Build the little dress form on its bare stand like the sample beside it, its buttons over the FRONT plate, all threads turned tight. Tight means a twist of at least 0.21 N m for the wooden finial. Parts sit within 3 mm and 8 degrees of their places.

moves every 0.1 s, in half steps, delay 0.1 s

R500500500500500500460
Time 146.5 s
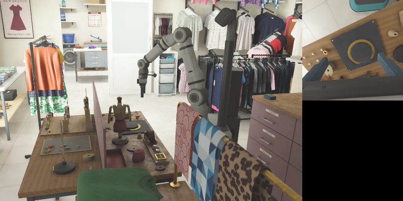C517 R487634726500600500492500400110e549522683

R499506507497508500460
R498514517491522498460
R497526530486540495460
R493538540483554492460
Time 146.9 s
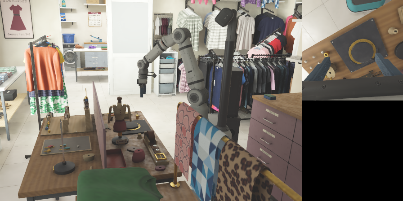C517 R486637729502600494477495403090e546524687

R491546549478564491460
R491548554474570490467
R491550557474572490500
R490550556474572490500
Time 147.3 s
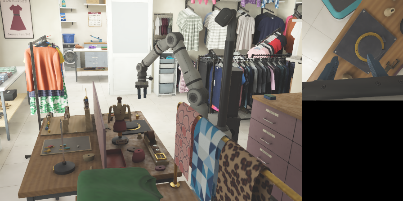C517 R484647739502597476434484427054e537533702

R488550557474572490500
R487552559473572488500
R488552560471570490500
R487552559468570490500
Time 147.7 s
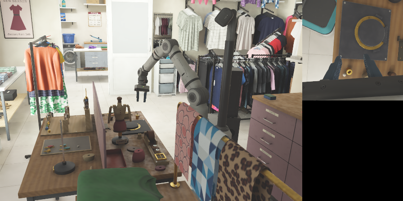C517 R482657751493591459406480473048e532546719

R486552560468570490500
R486554563467570489500
R486552560466566490500
R485552557464560492500
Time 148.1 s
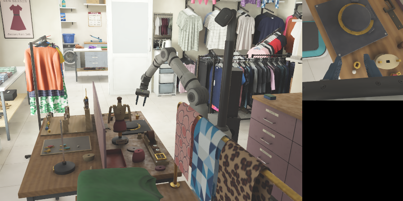C517 R478668764476580445404488525048e532563735

R488548546469548493500
R490542529476534494500
R493528510486518498500
hold
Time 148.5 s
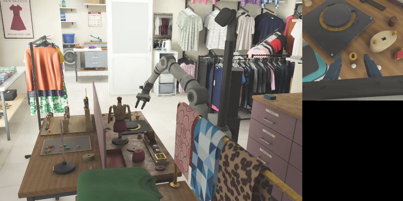C517 R476677771464571439414500550048e533576744

R500502500
R500498500500500500500
hold
hold
R497508494500502500500
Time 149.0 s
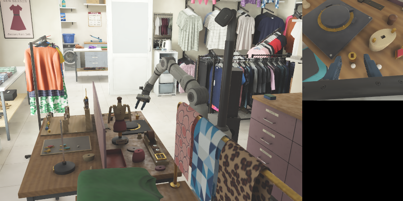C517 R476677771464571439414500551048e533576744

R495520487500506500500
R492536479500508500500
R489546476500508500500
R489550476500506500500
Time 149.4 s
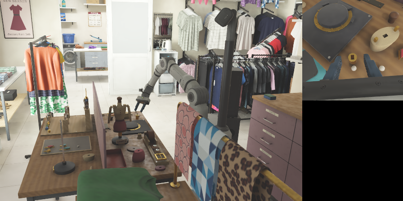C517 R474683767461570441416500555048e531578744

R491548481
R492538488
R494526492
R498516496
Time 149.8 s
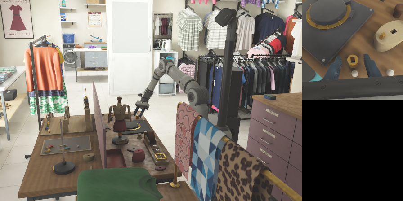C517 R473692764460570441417500556048e529582745

hold
R500500500
R500498500500500500460
R500500500500500500460
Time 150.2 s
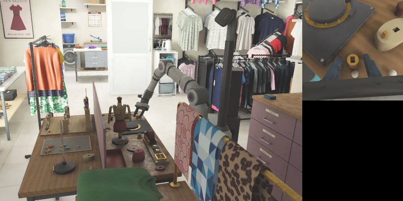C517 R473692764460570441417500556047e529583745

R500500500500500500460
R500500500500500500462
hold
hold
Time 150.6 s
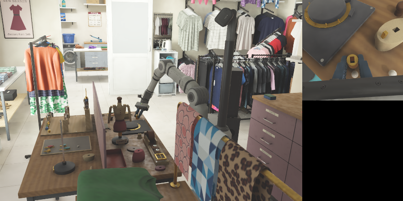C517 R473693764460570441417500556023e529583745

hold
R500490500
R500478500
R500458500
R500440500
